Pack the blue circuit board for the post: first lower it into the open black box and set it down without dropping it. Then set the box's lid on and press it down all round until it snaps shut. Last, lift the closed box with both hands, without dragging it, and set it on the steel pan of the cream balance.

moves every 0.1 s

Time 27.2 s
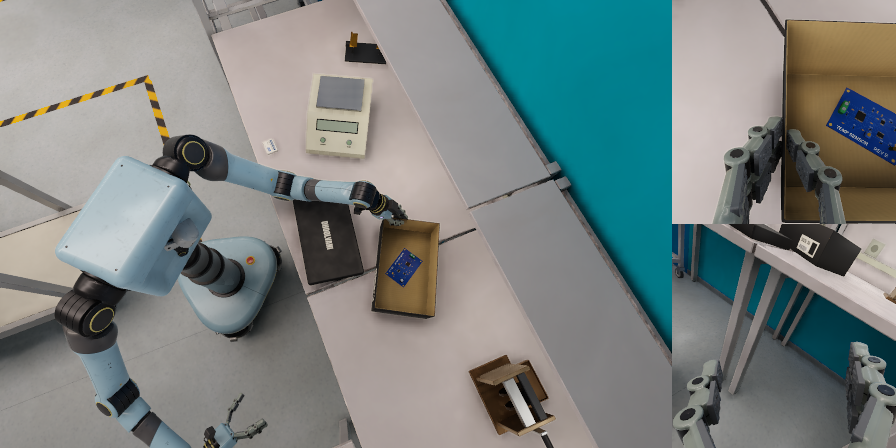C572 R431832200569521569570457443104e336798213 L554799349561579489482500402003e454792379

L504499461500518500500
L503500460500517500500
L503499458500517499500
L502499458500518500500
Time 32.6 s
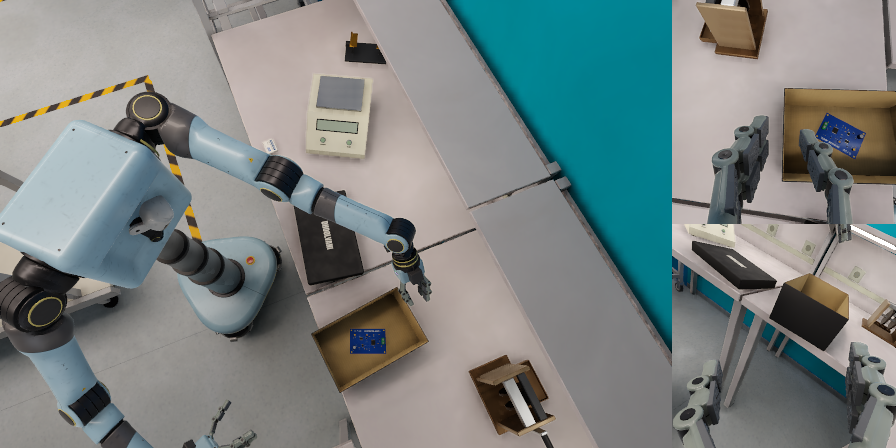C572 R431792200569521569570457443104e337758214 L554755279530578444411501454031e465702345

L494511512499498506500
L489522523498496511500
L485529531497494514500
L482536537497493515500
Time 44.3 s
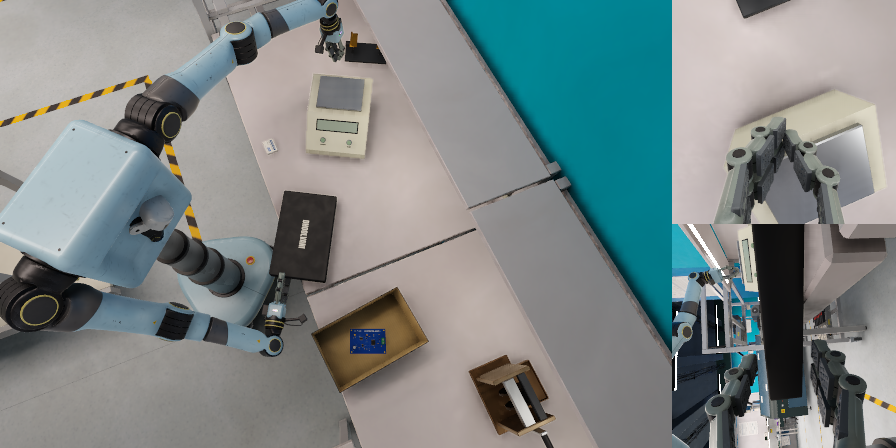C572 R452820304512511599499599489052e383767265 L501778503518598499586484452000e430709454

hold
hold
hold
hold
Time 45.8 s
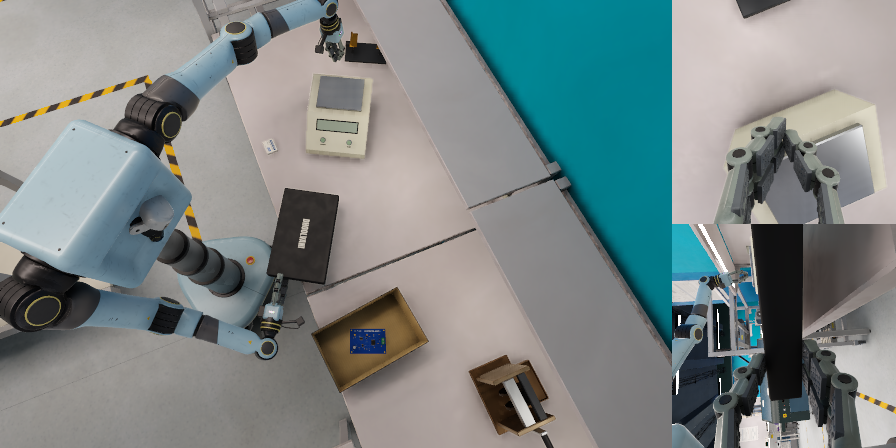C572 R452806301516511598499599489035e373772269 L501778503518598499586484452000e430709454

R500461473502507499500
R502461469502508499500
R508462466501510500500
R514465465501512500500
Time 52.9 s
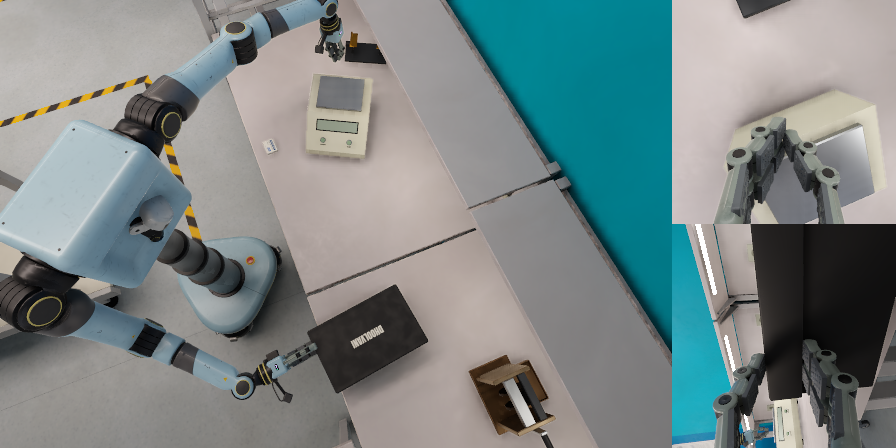C572 R481798247588510547492600495035e361774254 L501778503518598499586484452000e430709454

R500500500500500501517
hold
hold
hold
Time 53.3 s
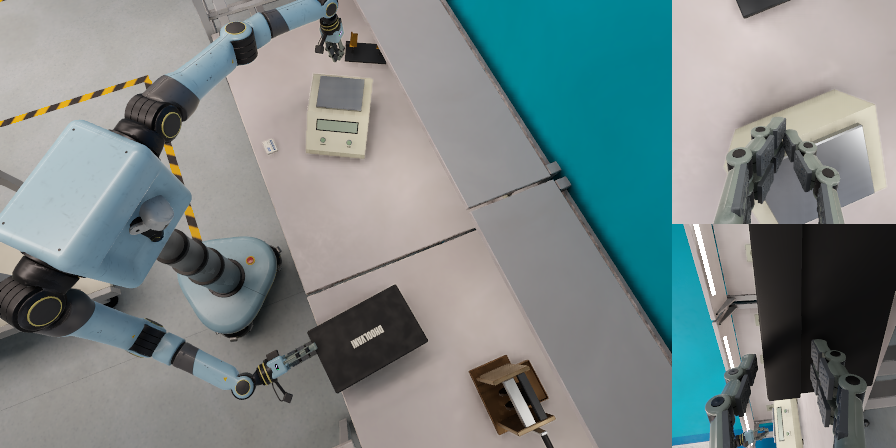C572 R481798247588510547491599495052e361774254 L501778503518598499586484452000e430709454

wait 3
R499499499
R497499499
R491499496
R486498493500499500460
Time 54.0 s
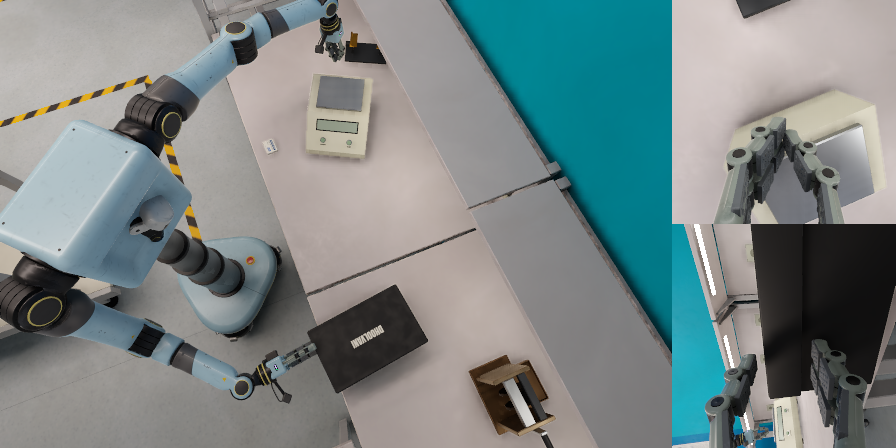C572 R480798246588511547491599495053e360775253 L501778503518598499586484452000e430709454

R489487490498495503460
R497473490495490508460
R514460492491488513460
R528457497488489517471
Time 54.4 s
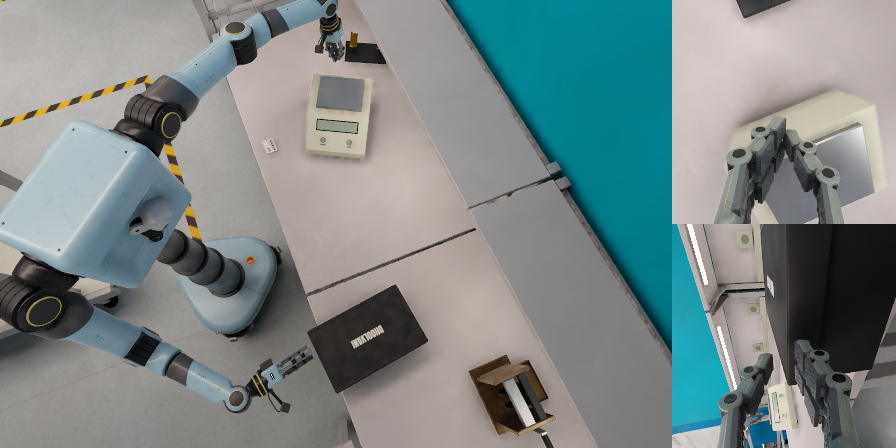C572 R479789243581522555482598487015e361772247 L501778503518598499586484452000e430709454

R543463504488494519500
R552475511488499519500
R558489517490505518500
R560499519491509517500
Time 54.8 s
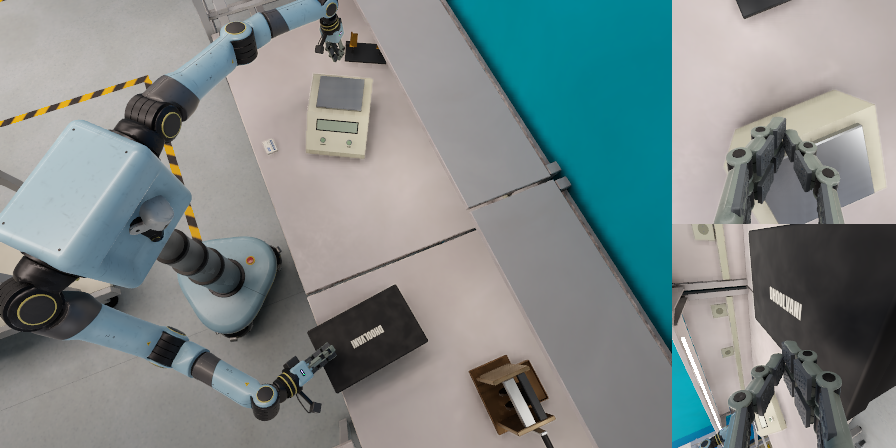C572 R495779245570547553462588473000e386762249 L501778503518598499586484452000e430709454

R560509519491512516500
R558514519490515516500
R545518516491514513500
R530519512493511508500
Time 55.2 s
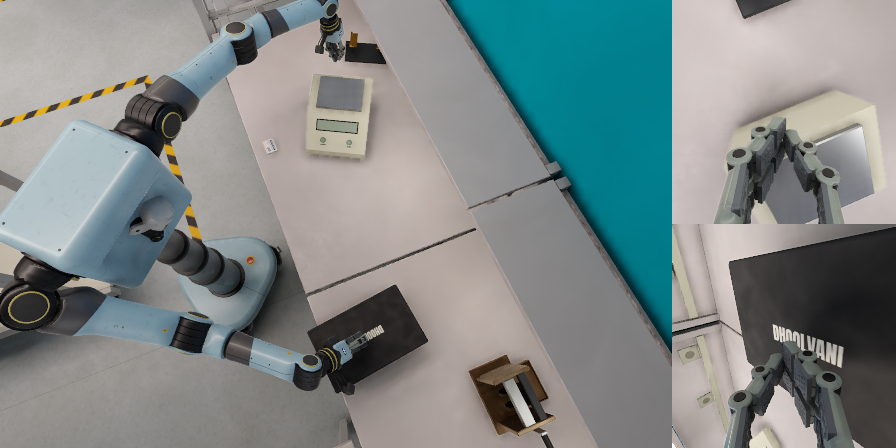C572 R521783254564569533437572472000e407744257 L501778503518598499586484452000e430709454

R514518505496507504500
R505513501498503501500
R500508499
hold
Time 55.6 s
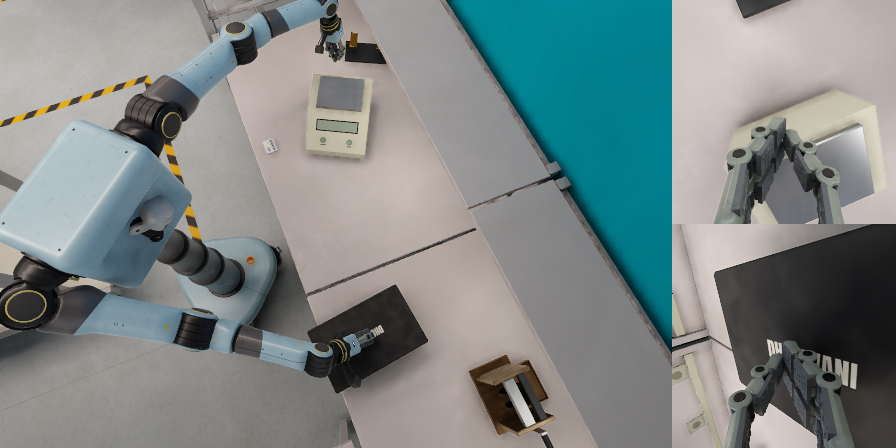C572 R525789255564572527433569473000e411739258 L501778503518598499586484452000e430709454

hold
hold
R499502500
R500505500
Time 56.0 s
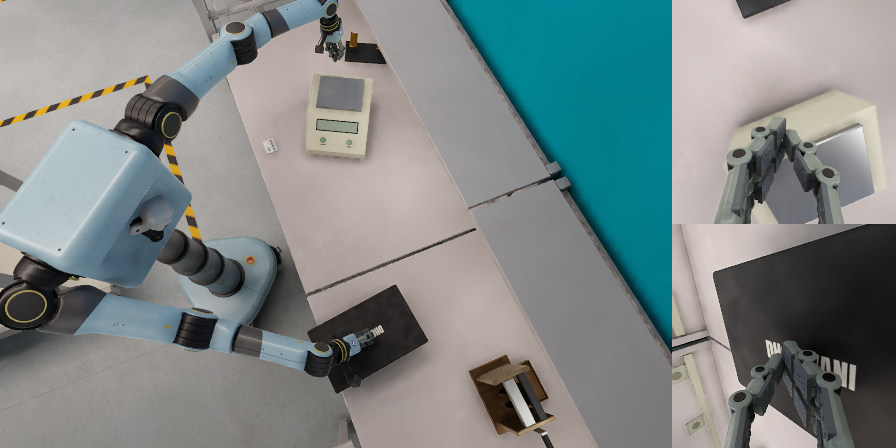C572 R525789255564572527433569473000e411739258 L501778503518598499586484452000e430709454

R500507500
R500506499
R499506499
R499508499
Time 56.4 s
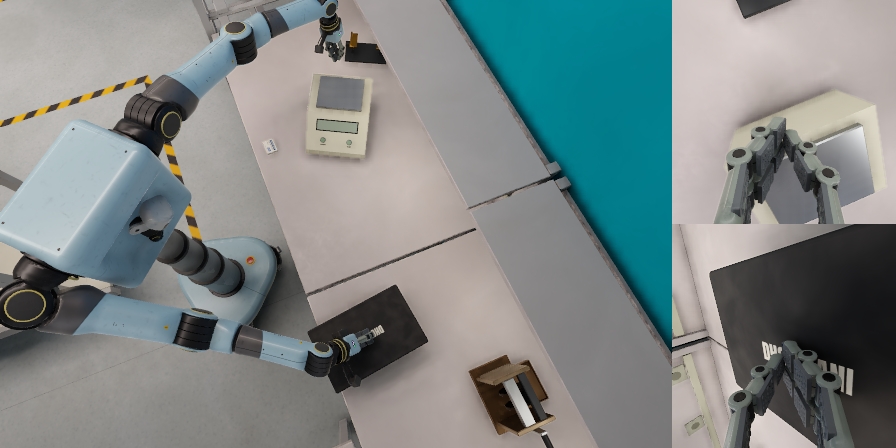C572 R525791255564572527434570473000e411738258 L501778504518598499586484452000e430709454

hold
R499508500
hold
hold
R499502499
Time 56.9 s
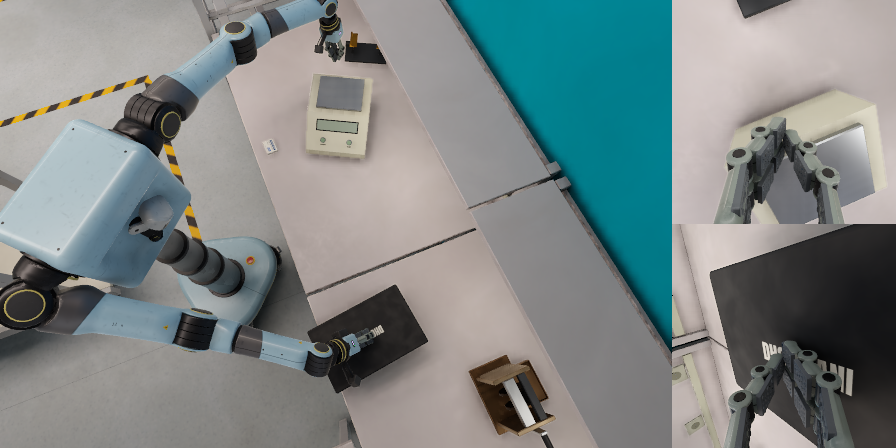C572 R525791255564572527434570473000e411738258 L501778503518598499586484452000e430709454

R498495499
R496483497501499500500
R492470493503498498540
R482467483506496494540
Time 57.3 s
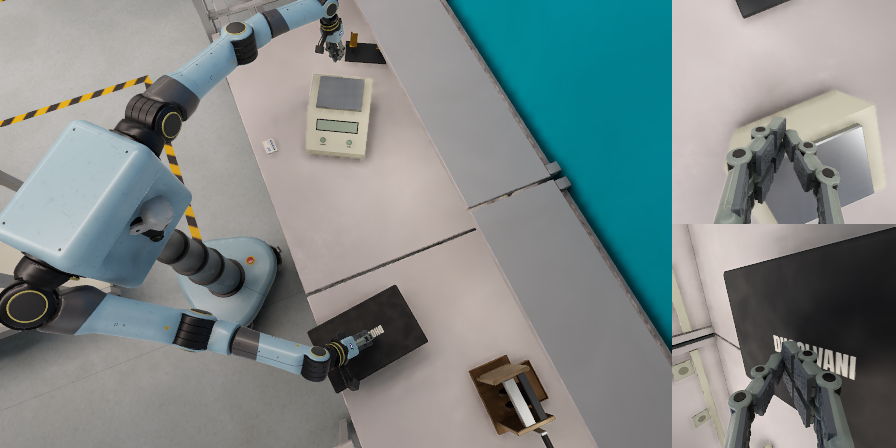C572 R523783253565570529435571473001e409741258 L501778503518598498586484452000e430709454

R471470474510494489540
R461477466512493485540
R455481463512494482540
R452487461510495480500
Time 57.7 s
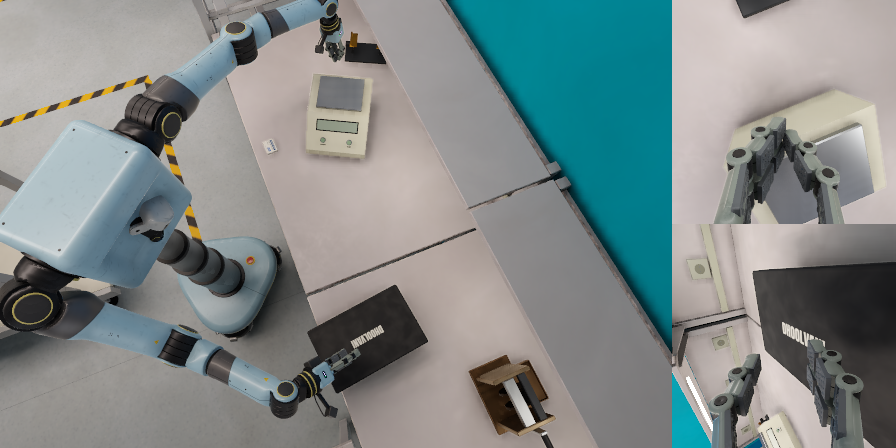C572 R507775240574551544453586480053e395755249 L501778503518598498586484452000e430709454

R452490461509497479500
R453492461507498480500
R456493463506499482500
R465495471504499487500
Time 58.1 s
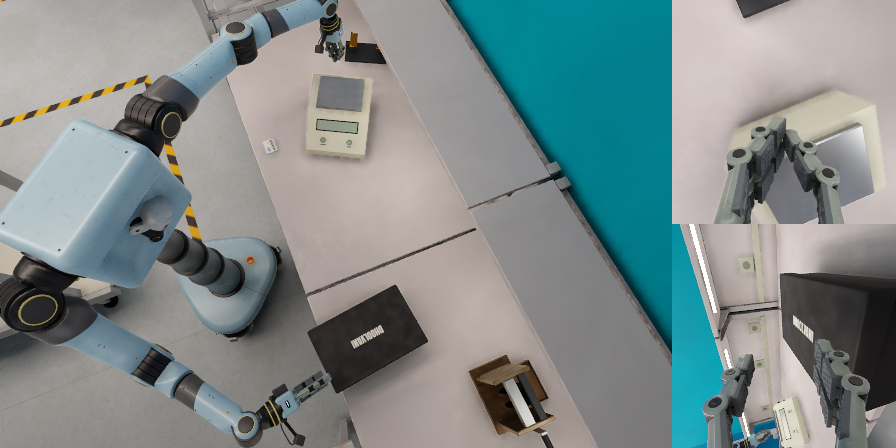C572 R489772225583527549476596487058e374764236 L501778503518598498586484452000e430709454

R476497480503499492500
R488498490
hold
hold
hold
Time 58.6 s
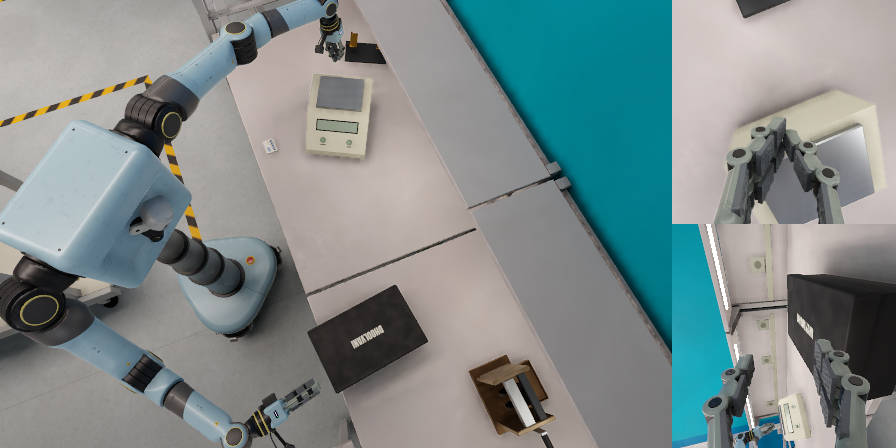C572 R485771221584522550481598489058e368764232 L501778503518598499586484452000e430709454

R500502500 L500501500
R500507500e500508500 L500507500e500507500
R500516500e499517500 L500515500e500515501
R500524500e499524500 L499524500e500522501
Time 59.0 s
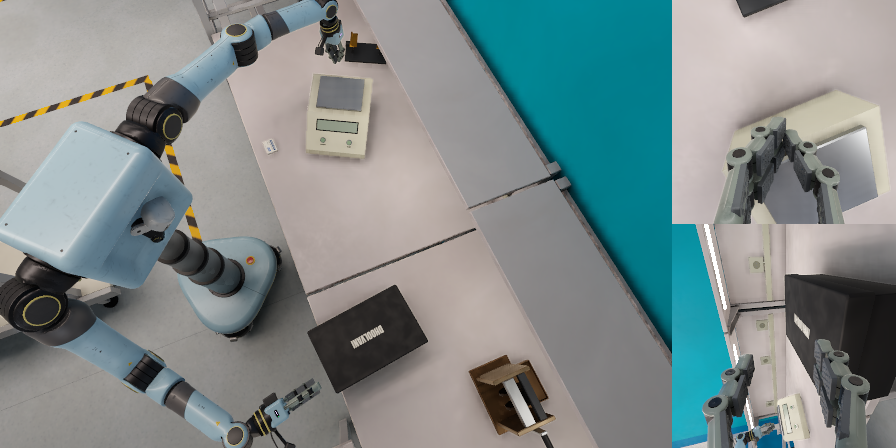C572 R485773221584522550481598489058e368767232 L501780503518598499586484452000e430712454

R500528500e499525501 L500527500e502526499
R500529500e499525501 L500529500e502527498
R499526500e499525500 L500525500e501524499
R499523500e499524500 L500523500e500522501
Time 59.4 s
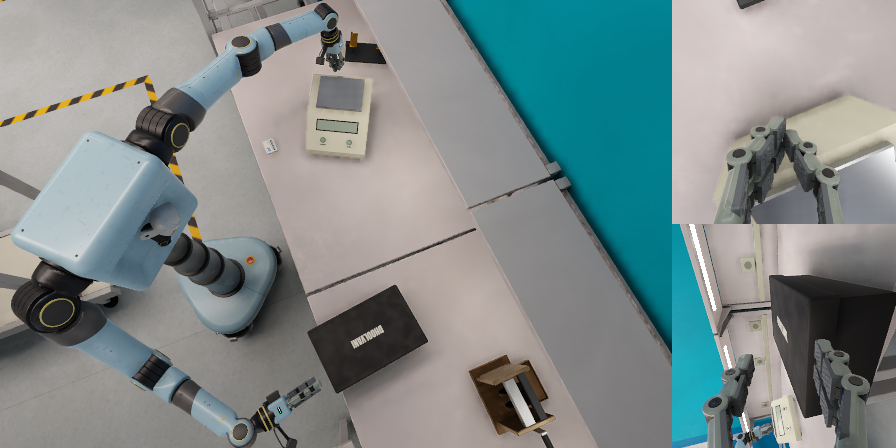C572 R485784221584522550481598489058e368777232 L501791503518598499586484452000e430722454

R499522500e499524499 L499522500e500521501
R500522500e500524500 L499521500e500520501
R500521500e500524499 L500521500e500519501
R500519499e500524499 L500519500e499518502
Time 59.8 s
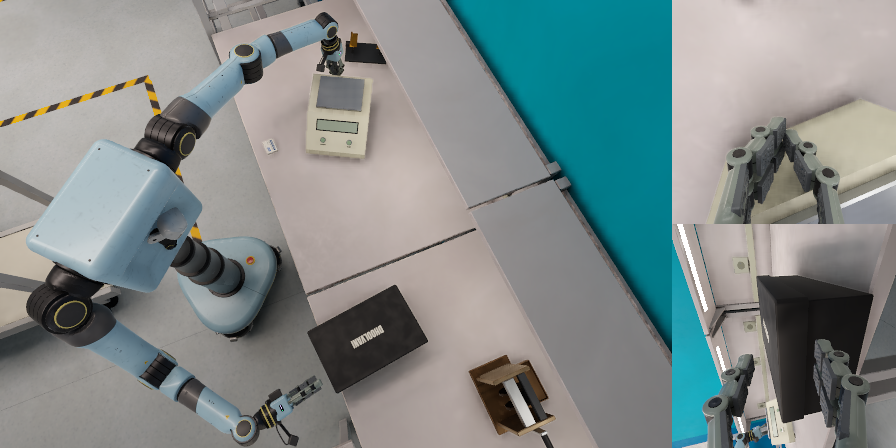C572 R485794221584522550481598489058e368787232 L501800503518598498586484452000e430730454

R500515499e499524498 L500516500e498513503
R500507500
hold
hold
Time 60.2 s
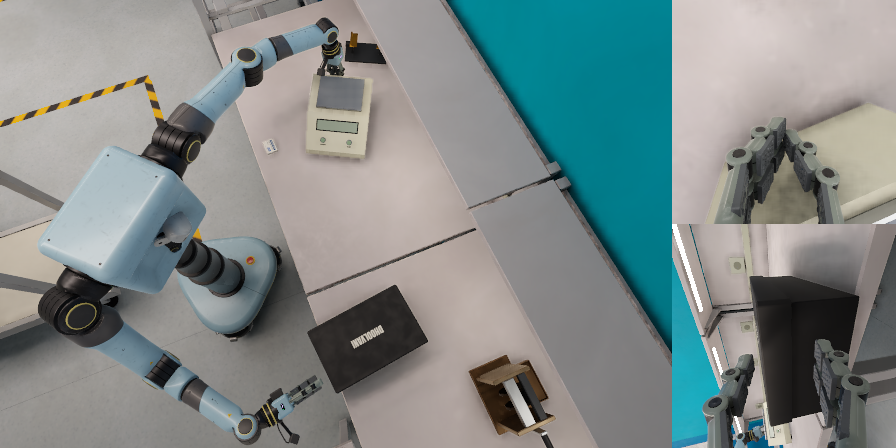C572 R485798221584522550481598489058e368793231 L501805503518598499586484452000e430734455

hold
hold
hold
L499501499499498500500
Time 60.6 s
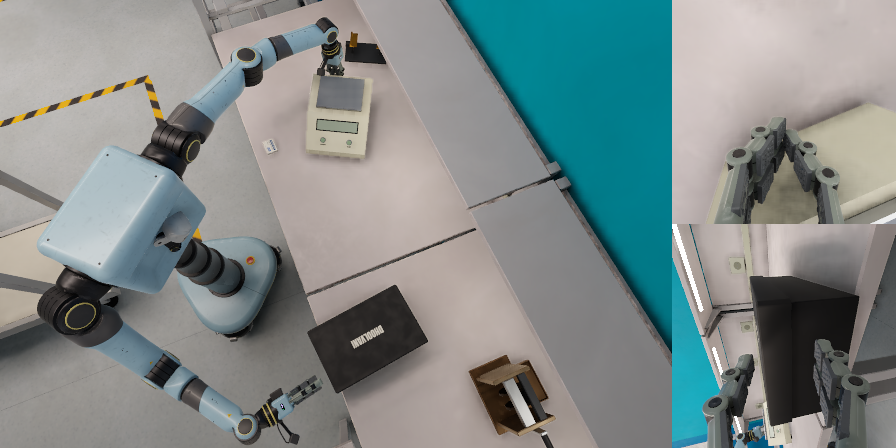C572 R485798221584522550481598489058e368793231 L501805503518598498586484452000e430734455

L499502498498496499500
L499503497495492499500
L499504496494489499500
L499505495492487498500
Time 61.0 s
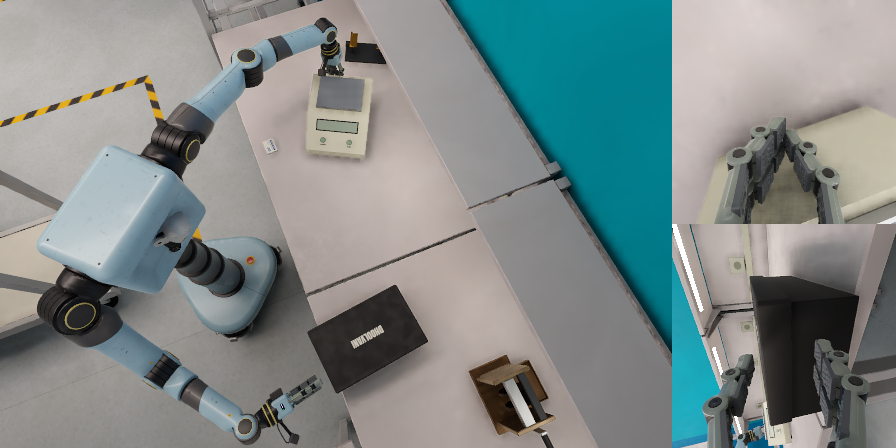C572 R485798221584522550481598489058e368793231 L501806502519598495590480462000e430735455

L498505496493486498500
L498505495492486498500
L499505495492486499500
L499505494492488499500
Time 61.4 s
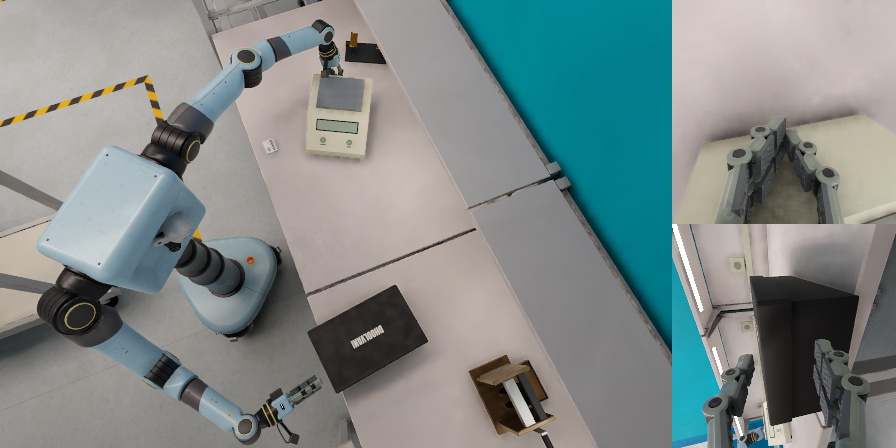C572 R485798221584522550481598489058e368793231 L500808500523597488595475482000e429736455

L498504494493491498500
L495502493496498498500
L494502488497505499500
L494503483498511500500e498483504
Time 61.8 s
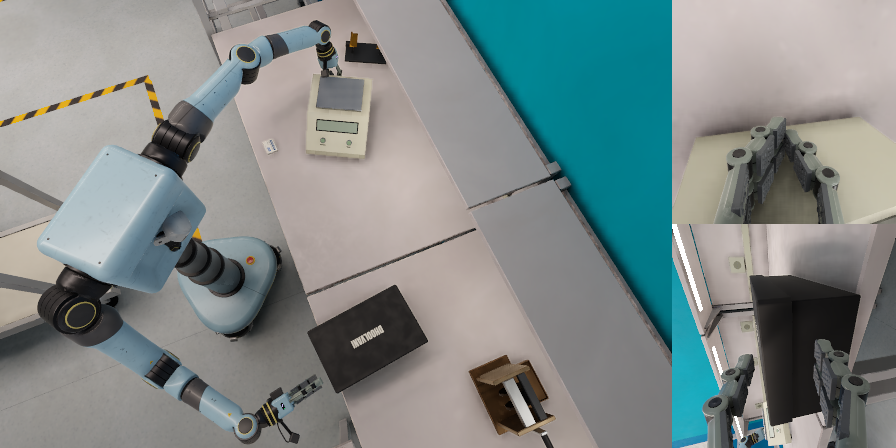C572 R485798222584522550481598489058e368793232 L499809499526595484595472489000e427732457

L495503480497514500500e500485503
L496502477497516500500e502490500
L497503475497517500500e500499500
L499503475497517500500e497507500
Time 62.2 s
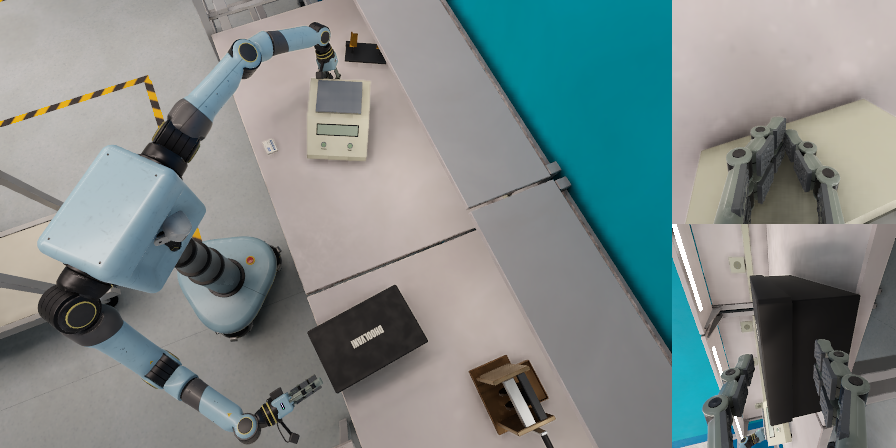C572 R485798222584522550481598489058e367793231 L498810495524595478592470473000e427729457

L499503475497516500500e498512500
L500504474496515500500e499515499
L500504474496515500500e500515498
L501504475496515500500
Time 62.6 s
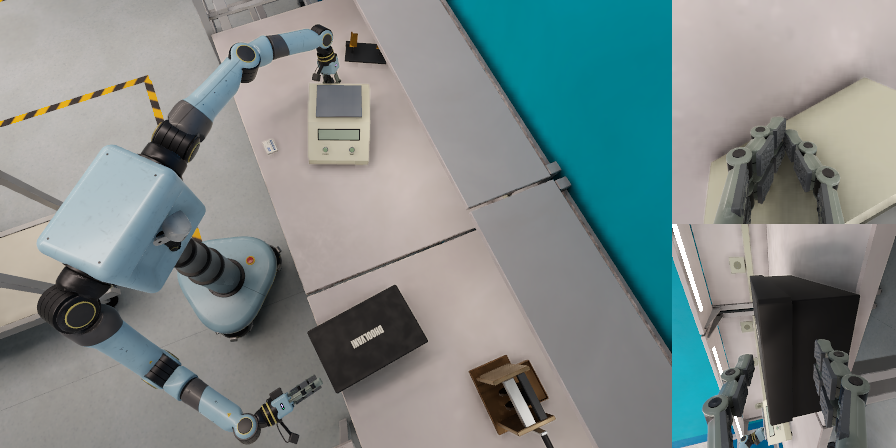C572 R485798222584522550481598489058e367793231 L498810490520594473585470457000e427733457

L500504475496514500500
L498504477497514500500
L496504477497514500500
L495504476496514500500
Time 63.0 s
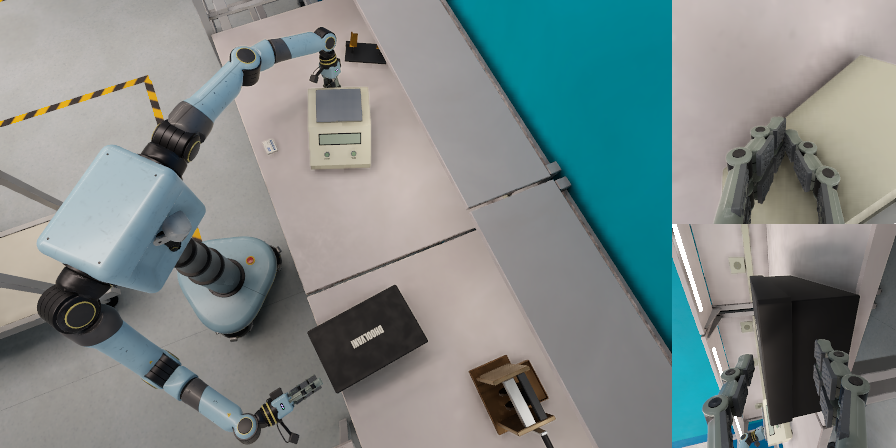C572 R485798222584522550481598489058e368793231 L497810485515594469575469442000e428735456

L494505476496514500500
L495505477496514500500
L495505477496514500500
L498505477496514500500
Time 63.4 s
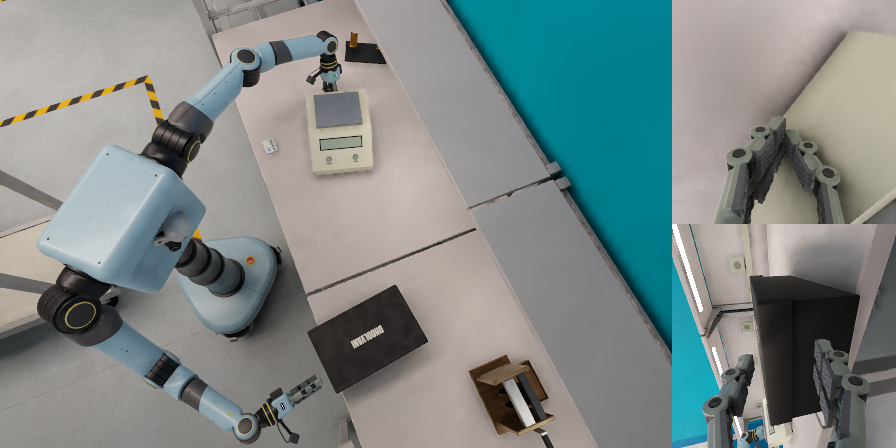C572 R485798222584522550481598489058e368793231 L495811479507593463562467429000e427736456

L499503478497514500500
L501503477497514500500
L502502477497515500500
L503502477496515500500
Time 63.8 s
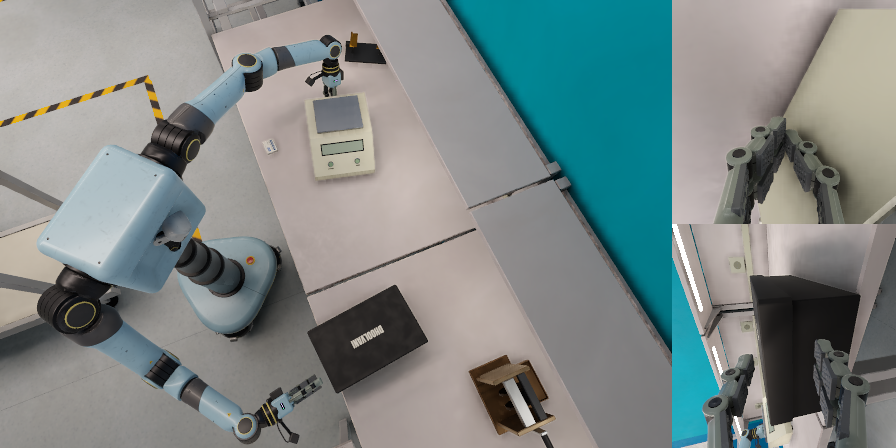C572 R485798222584522550481598489058e368793231 L495812474500592460548465419000e429740454

L503502478497514500500
L503502478498514500500
L503501478498513500500
L503501475497510500500
